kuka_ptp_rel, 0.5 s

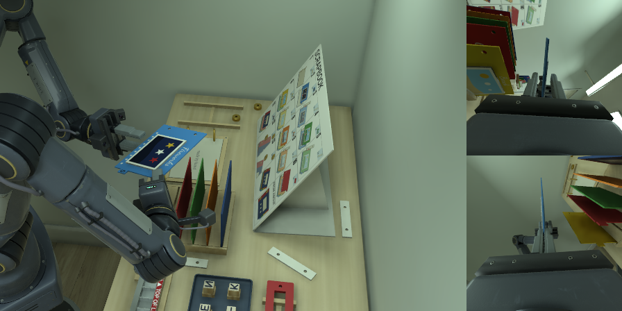R joints 41 10 -10 122 63 86 115, 366 -268 226, 53 84 -13, 7 -20 -98, 1. L joints 9 58 31 123 120 58 -106, 413 -127 200, 32 -92 21, -7 20 98, 26. Torso joints 465. Base. Camera -22 -952 966, 49 57 -66, 77 -64 2

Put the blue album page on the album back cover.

R: PTP_REL {A1 0.00, A2 0.02, A3 -0.01, A4 0.01, A5 0.02, A6 0.00, A7 0.10}
R: GRIP(0.3)
L: PTP_REL {A1 -1.31, A2 0.38, A3 0.39, A4 -1.09, A5 1.31, A6 -0.62, A7 -0.10}
L: GRIP(0.0)
